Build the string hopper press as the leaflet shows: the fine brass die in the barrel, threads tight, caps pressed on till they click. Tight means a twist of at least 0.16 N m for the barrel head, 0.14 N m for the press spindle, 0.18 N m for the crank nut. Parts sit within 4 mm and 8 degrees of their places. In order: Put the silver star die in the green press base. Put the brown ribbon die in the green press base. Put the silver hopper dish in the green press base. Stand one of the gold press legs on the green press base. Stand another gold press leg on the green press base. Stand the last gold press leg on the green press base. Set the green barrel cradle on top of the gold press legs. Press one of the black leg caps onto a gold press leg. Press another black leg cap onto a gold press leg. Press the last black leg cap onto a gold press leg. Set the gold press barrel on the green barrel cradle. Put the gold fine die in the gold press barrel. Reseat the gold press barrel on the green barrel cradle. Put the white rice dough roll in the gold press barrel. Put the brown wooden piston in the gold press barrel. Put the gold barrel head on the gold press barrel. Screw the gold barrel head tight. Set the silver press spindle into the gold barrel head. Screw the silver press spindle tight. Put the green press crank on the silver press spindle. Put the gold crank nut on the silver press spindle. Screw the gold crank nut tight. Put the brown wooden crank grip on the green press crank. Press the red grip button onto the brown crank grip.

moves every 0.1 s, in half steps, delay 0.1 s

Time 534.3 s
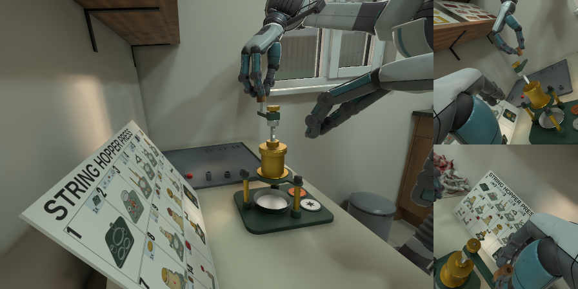C519 R530512384500600501417501444012t521540653i534571654m509574654e595437504 L549531311473590535554544428119t521514652i530370654m506370654e644442197

R500506500
R500506500500500497500
R499508498
R497508500
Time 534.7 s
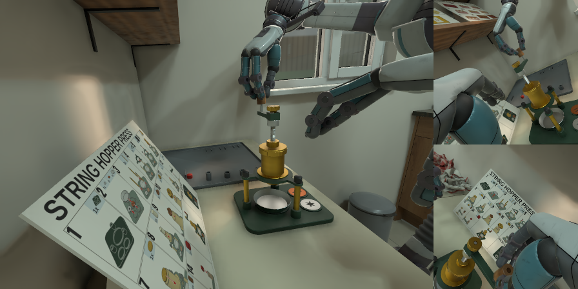C519 R530513384501600501417502444012t521540653i534571654m509574654e594437504 L549531311473590535554544428119t521514652i530370654m506370654e644442197

R500508500
R500506500
R500508500
R498506501
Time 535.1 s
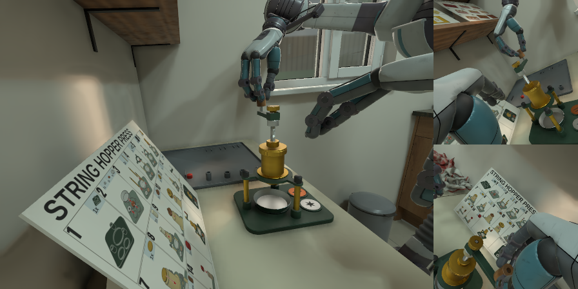C519 R530515384501600501417502444012t521540653i534571654m509574654e594438504 L549531311473590535554544428119t521514652i530370654m506370654e644442197

R498506501
R500506500
R500508500t502513496m500493497
R500508500e499496498
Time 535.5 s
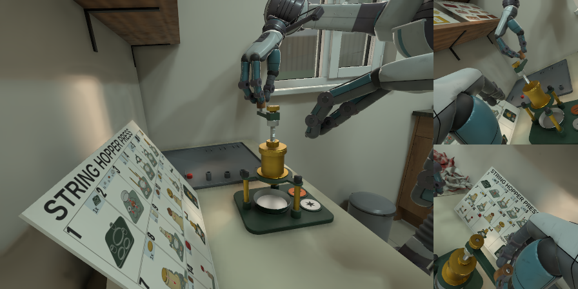C519 R530516384501600501417502444012t521540653i534571654m509574654e593438504 L549531311473590535554544428119t521514652i530370654m506370654e644442197

R498508501
R500506500
R500506500
R500508500
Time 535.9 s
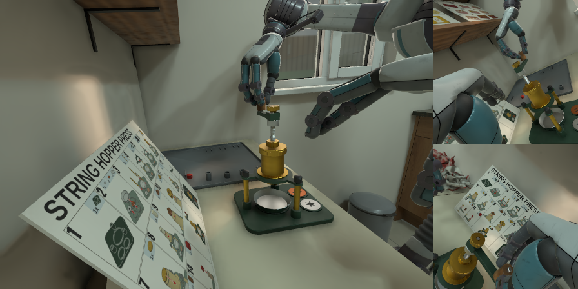C519 R530518384501600501417502444012t522540653i534571654m509574654e593438504 L549531311473590535554544429119t521514652i530370654m506370654e644442197

R500508500
hold
hold
Rt501508498i499496499m500496499
Rt500501500i500499500m500499500
